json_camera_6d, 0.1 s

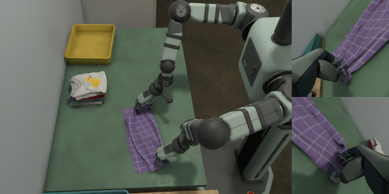R -5 57 1390, 0 62 79, -97 19 -15, 32, tips 13 16 104, 18 61 105, 3 61 105, -11 60 102. L 66 263 1225, -9 63 77, 97 -11 20, 0, tips 12 -31 104, 18 -40 105, 3 -38 105, -10 -38 102. Base. Camera 1920, -1 -62 -79
{"right": {"position": [-0.005, 0.057, 1.390], "rotation": [0.244, 0.763, -0.599, -0.970, 0.189, -0.154], "gripper": 0.032, "thumb": [0.013, 0.016, 0.104], "index": [0.018, 0.061, 0.105], "middle": [0.003, 0.061, 0.105], "ring": [-0.011, 0.060, 0.102]}, "left": {"position": [0.066, 0.263, 1.225], "rotation": [-0.210, -0.771, 0.602, 0.974, -0.109, 0.201], "gripper": 0.000, "thumb": [0.012, -0.031, 0.104], "index": [0.018, -0.040, 0.105], "middle": [0.003, -0.038, 0.105], "ring": [-0.010, -0.038, 0.102]}, "base": [0.000, 0.000, 0.000]}

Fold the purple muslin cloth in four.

{"right": {"position": [-0.005, 0.059, 1.393], "rotation": [0.243, 0.763, -0.598, -0.970, 0.190, -0.151], "gripper": 0.025, "thumb": [0.013, 0.020, 0.104], "index": [0.018, 0.056, 0.105], "middle": [0.003, 0.057, 0.105], "ring": [-0.011, 0.055, 0.102]}, "left": {"position": [0.068, 0.266, 1.229], "rotation": [-0.208, -0.769, 0.605, 0.975, -0.112, 0.194], "gripper": 0.000, "thumb": [0.017, -0.062, 0.088], "index": [0.015, -0.021, 0.095], "middle": [0.005, -0.028, 0.099], "ring": [-0.010, -0.039, 0.103]}, "base": [0.000, 0.000, 0.000]}
